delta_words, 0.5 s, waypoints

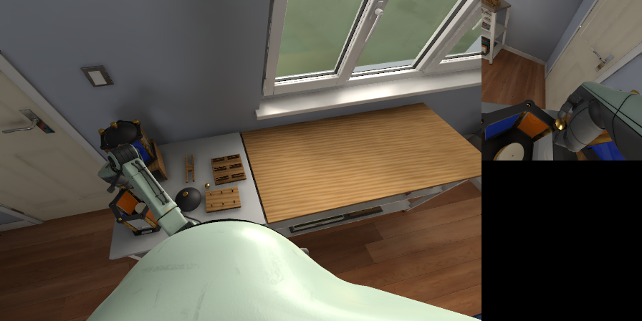R -496 736 387, 0 100 0, -95 0 30, 15, tips 17 33 149, 24 80 150, 8 53 80, -13 50 71. Base. Camera 1667, 0 82 57, 100 0 0

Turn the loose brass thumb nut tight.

R right 0 close 15t491515500i510484499m500500503r500500503 B500500500
